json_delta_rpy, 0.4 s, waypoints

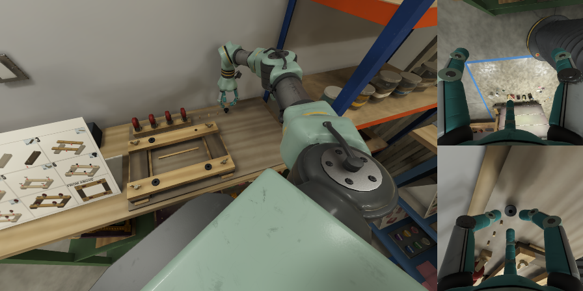R 562 -548 79, 0 0 -100, -91 41 0, 37, tips 0 -27 147, 23 13 147, -23 14 147. L 347 395 281, 0 0 -100, 0 -100 0, 142, tips 0 82 147, 71 -41 147, -71 -41 147. Base. Head -42 52. Camera 81 -51 603, 45 -42 -79, -68 -74 0

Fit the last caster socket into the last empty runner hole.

{"right": {"position": {"x": -0.1, "y": 1.2, "z": -37.8}, "thumb": {"thumb_x": 0.0, "thumb_y": 0.2, "thumb_z": 0.0}, "index": {"index_x": 0.0, "index_y": -0.1, "index_z": -0.2}, "middle": {"middle_x": 0.1, "middle_y": -0.1, "middle_z": 0.0}}, "left": {"position": {"x": 0.0, "y": -0.1, "z": 0.1}}, "base": {"forward": -0.2, "left": 0.0, "turn_left": 0.0}}
